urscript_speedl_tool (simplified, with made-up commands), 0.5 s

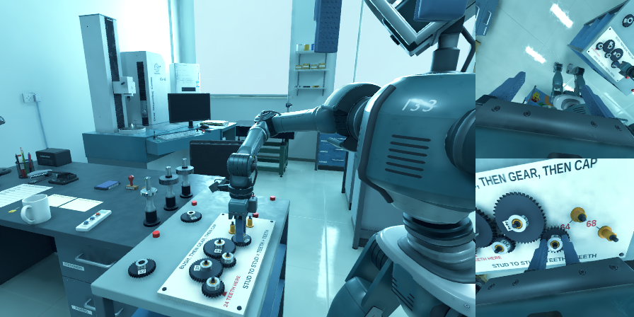R 9 405 666, 1 100 0, 21 0 98, 28. L 92 -46 203, 0 100 0, -15 0 99, 110. Base. Camera 445, 0 26 97, 100 0 0

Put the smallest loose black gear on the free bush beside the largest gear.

right: speedl(in_tool([0.000, 0.000, 0.000, 0.00, 0.00, 0.00]), a=5)
right: rq_move(155)
left: speedl(in_tool([0.000, 0.000, 0.000, 0.00, 0.00, 0.00]), a=5)
left: rq_move(0)
set_base([0.000, 0.000, 0.000])
